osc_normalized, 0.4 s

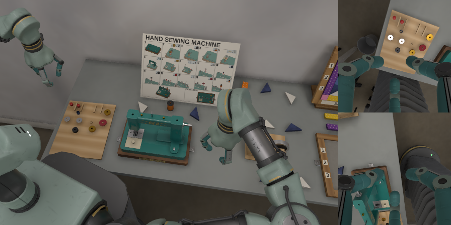R 411 -328 290, 0 0 -100, -94 34 0, 41, tips 0 -29 147, 25 15 146, -25 15 146. L 411 335 285, 1 0 -100, 93 -37 0, 41, tips 0 29 147, 24 -14 146, -25 -14 146. Base. Camera 2 -353 1047, 51 25 -83, 45 -89 1

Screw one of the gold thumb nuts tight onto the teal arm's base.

[0.080, 0.236, 0.034, 0.013, -0.003, 0.056, 0.41, 0.000, 0.000, 0.000, 0.000, 0.000, 0.000, 0.000, 0.000, 0.000, -0.001, -0.002, 0.001, 0.000, 0.000, 0.000, 0.42, 0.000, 0.000, 0.000, 0.000, 0.000, 0.000, 0.000, 0.000, 0.000, 0.000, 0.000, 0.000]
